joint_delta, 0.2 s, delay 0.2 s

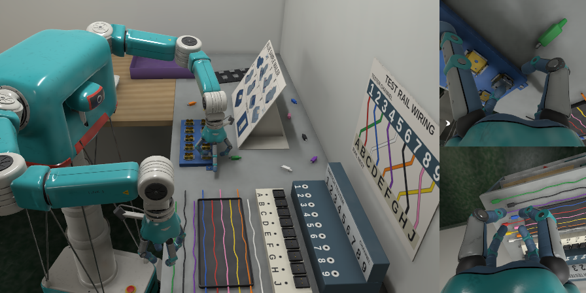R joints 74 71 -65 74 94 -93 -28, 522 -451 167, -1 0 -100, 68 73 0, 33, tips 0 -23 123, 22 0 123, 0 23 123, -23 0 123. L joints 78 33 -80 80 -95 78 78, 500 112 24, -1 -1 -100, 96 28 -1, 39, tips 0 27 111, 95 0 110, 0 -25 106, -92 0 112. Torso joints 491. Base. Camera 762 -992 870, -17 80 -58, 97 22 2

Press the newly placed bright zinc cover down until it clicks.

R501499500499500499500501t500500500i500500500m500500500r501500500 L502503498507496501508495t500495498i499500501m500501503r498500499 B500500500
